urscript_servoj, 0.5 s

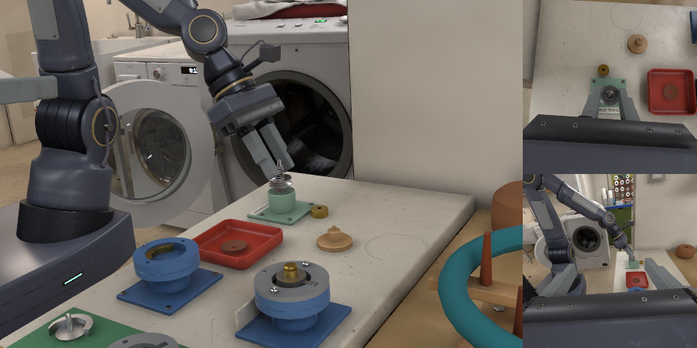R joints 13 15 5 95 55 96 68, 399 -115 274, -18 97 -15, 98 17 -3, 110. L joints -76 24 -95 125 36 24 134, 437 269 75, 53 0 -85, 0 -100 0, 27. Torso joints 435. Camera 975 -435 368, -60 74 -32, 79 60 -8
servoj([0.2305, 0.2700, 0.0886, 1.6632, 0.9649, 1.6755, 1.1904]) # right
rq_move(0) # right
servoj([-1.3291, 0.4269, -1.6547, 2.1815, 0.6260, 0.4111, 2.3393]) # left
rq_move(192) # left
set_torso([0.435])

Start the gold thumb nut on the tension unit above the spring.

servoj([-1.4011, 0.4722, -1.7535, 2.1307, 0.6092, 0.5208, 2.3735]) # left
rq_move(166) # left
